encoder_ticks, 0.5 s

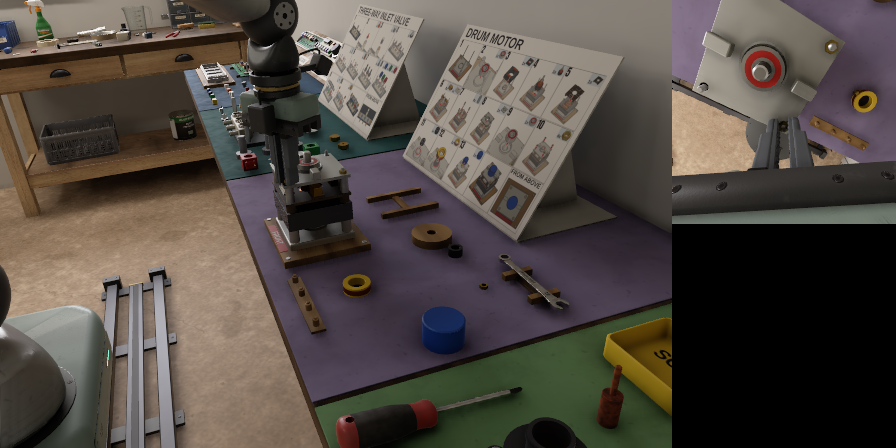R joints -30 11 -6 110 1 60 170, 438 183 137, 0 0 -100, 55 -83 0, 9. Torso joints 458. Camera 300 -566 442, 24 86 -46, 95 -30 -7
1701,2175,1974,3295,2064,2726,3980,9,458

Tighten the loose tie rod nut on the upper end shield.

1701,2175,1975,3294,2064,2726,3981,24,458
